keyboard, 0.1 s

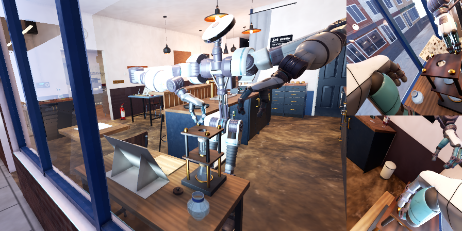R 129 272 1038, 4 100 -3, 86 -5 -52, 1, tips 22 49 152, 34 69 154, 9 71 155. L 337 183 796, -25 97 -3, 96 26 15, 68, tips 21 -14 153, 34 -102 155, 9 -102 154. Base. Camera 1338, -1 22 98, 100 6 0

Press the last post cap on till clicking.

R> f4 w1 x1
